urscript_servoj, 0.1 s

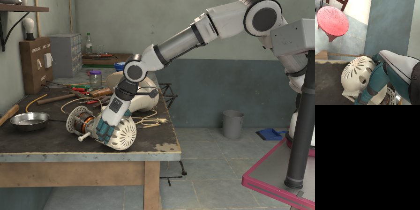R joints -67 44 -27 84 12 34 -65, 778 387 84, 49 -45 -74, 2 86 -51, 96, tips 16 -17 121, 21 111 122, 4 110 124, -12 106 122. Camera 87 989 457, 62 -73 -30, -76 -65 3
servoj([-1.1626, 0.7633, -0.4795, 1.4589, 0.2098, 0.5857, -1.1322])
rq_move(0)
set_thumb([0.016, -0.017, 0.121])
set_index([0.021, 0.111, 0.122])
set_middle([0.004, 0.110, 0.124])
set_ring([-0.012, 0.106, 0.122])

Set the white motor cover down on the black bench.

servoj([-1.1556, 0.7467, -0.4708, 1.4837, 0.2189, 0.5602, -1.1370])
set_thumb([0.012, 0.018, 0.125])
set_index([0.020, 0.078, 0.128])
set_middle([0.005, 0.091, 0.125])
set_ring([-0.012, 0.097, 0.124])
